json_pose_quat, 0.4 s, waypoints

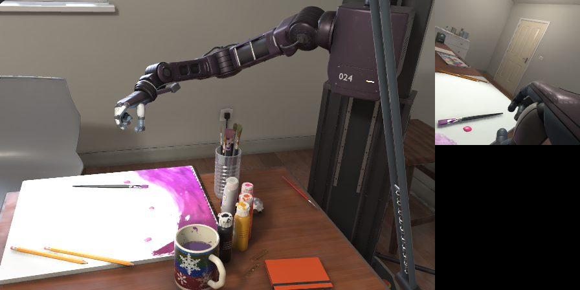R 452 -486 116, 45 23 -86, 88 -26 39, 18, tips 14 18 91, 14 59 92, 5 36 62, -9 34 56, -18 33 50. Camera 1224 194 572, -79 -43 -43, -49 87 4
{"arm": {"position": [0.452, -0.486, 0.116], "rotation": [0.054, 0.751, 0.606, 0.256], "gripper": 0.018, "thumb": [0.014, 0.018, 0.091], "index": [0.014, 0.059, 0.092], "middle": [0.005, 0.036, 0.062], "ring": [-0.009, 0.034, 0.056], "little": [-0.018, 0.033, 0.050]}}

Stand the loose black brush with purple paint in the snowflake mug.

{"arm": {"position": [0.522, -0.494, 0.076], "rotation": [0.081, 0.722, 0.677, 0.119], "gripper": 0.014, "thumb": [0.014, 0.020, 0.091], "index": [0.014, 0.060, 0.091], "middle": [0.006, 0.036, 0.062], "ring": [-0.008, 0.034, 0.056], "little": [-0.017, 0.033, 0.050]}}
